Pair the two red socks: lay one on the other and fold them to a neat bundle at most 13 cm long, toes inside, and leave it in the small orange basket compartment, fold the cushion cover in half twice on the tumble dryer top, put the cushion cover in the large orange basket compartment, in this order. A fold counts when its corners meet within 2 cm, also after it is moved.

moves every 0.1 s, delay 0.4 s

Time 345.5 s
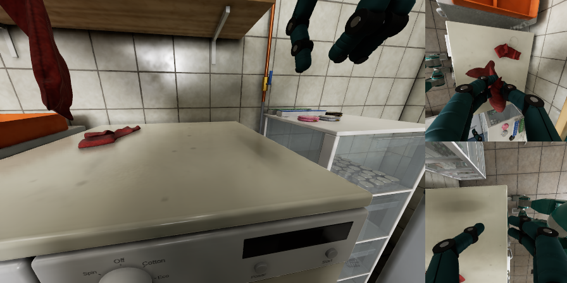C518 R531489295500600500518500402040t500471646i512528646m488528646e605440294 L443446300493593537487463592000t500509646i512496647m488496646e385417242 E490518

hold
hold
L505501499500497499500
L511503497499494498500
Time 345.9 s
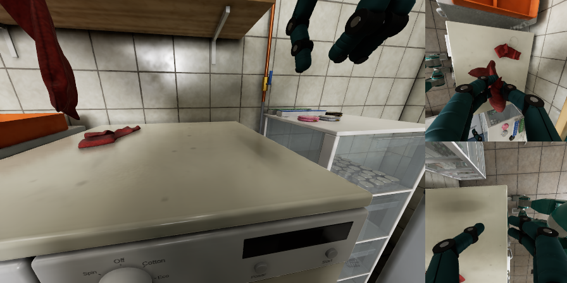C518 R531489295500600500518500402040t500471646i512528646m488528646e605440294 L443446300493593537487463592000t500509646i512496647m488496646e385417242 E490518

L519506496498490496500
L526509495498486495500
L531510494498484494500e517493517
L533510493498483493500e519494519
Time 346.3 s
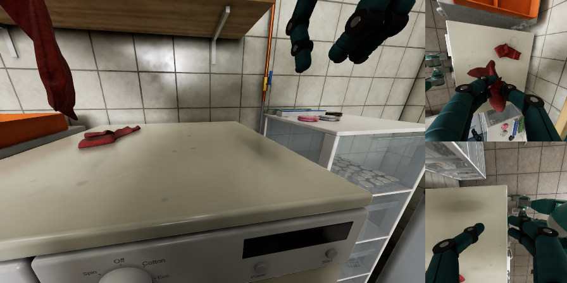C518 R531489295500600500518500402040t500471646i512528646m488528646e605440294 L445447300493593537484463591000t500509646i512496647m488496646e387416244 E490518

L532511493498483493500
L532510493497483494500
L532510493497483494500e522496519
L532511493498483494500e521499519
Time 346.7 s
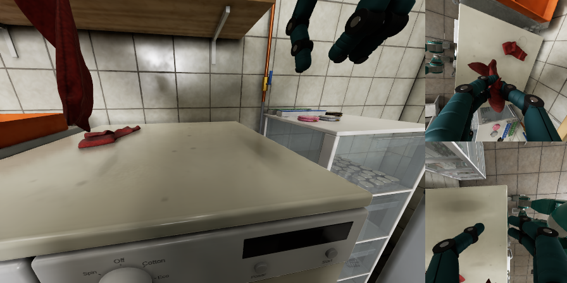C518 R531489295500600500518500402040t500471646i512528646m488528646e605440294 L457451297493594532462467587000t500509646i512496647m488496646e394413250 E490518

L527512494498485494500
L522513496498488495500
L517514497498492497500
L513516498497495498500
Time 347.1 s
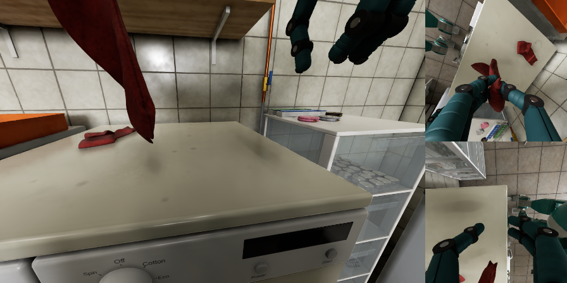C518 R531489295500600500518500402040t500471646i512528646m488528646e605441294 L471455294494596528438475575000t500509646i512496647m488496646e404411258 E490518

L511517499498496498500
L510517500498496498500
L507517503
L503517509499500499500
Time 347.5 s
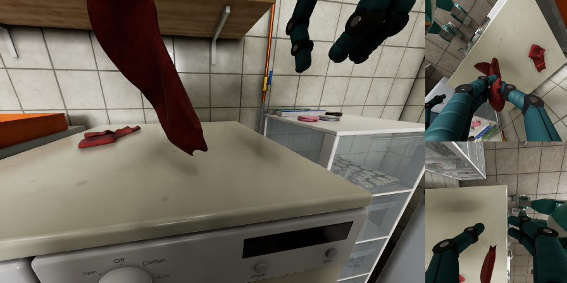C518 R531489295500600500518500402040t500471646i512528646m488528646e605440294 L480461292495597524426480564000t500509645i512496647m488496646e410410262 E490518

L498516517499502500500
L495516523499503500500
L493516525500505501500
L492516526500505501500
